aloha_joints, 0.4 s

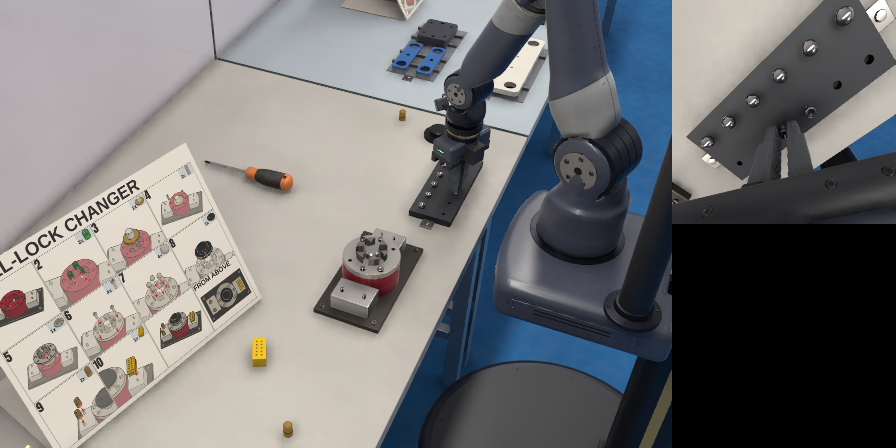R joints 19 28 127 0 25 6, 307 -86 35, 0 0 -100, -43 -90 0, 9. Torso joints 535. Base. Camera 5 1190 1069, 30 -69 -66, -91 -40 0
[0.336, 0.492, 2.210, 0.004, 0.440, 0.108, 0.09, 0.535, 0.000, 0.000, 0.000]

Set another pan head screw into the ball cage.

[0.332, 0.441, 2.207, 0.004, 0.494, 0.113, 0.00, 0.535, 0.000, 0.000, 0.000]
